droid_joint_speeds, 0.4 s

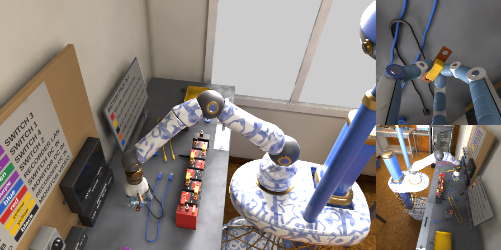R joints 2 52 31 81 -30 55 38, 585 164 68, 1 -1 -100, 100 -1 1, 9, tips 0 -17 146, 6 8 143, -7 8 143. Torso joints 557. Base. Camera 304 771 1075, 11 -73 -67, -99 -16 2

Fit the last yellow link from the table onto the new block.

[0.44, -0.61, 0.22, 0.72, 0.13, -0.08, -0.08, 1.00, 0.000, 0.000, 0.000, 0.002, -0.003, 0.000, -0.003, -0.003, 0.000, 0.002, 0.000, 0.000, 0.000]
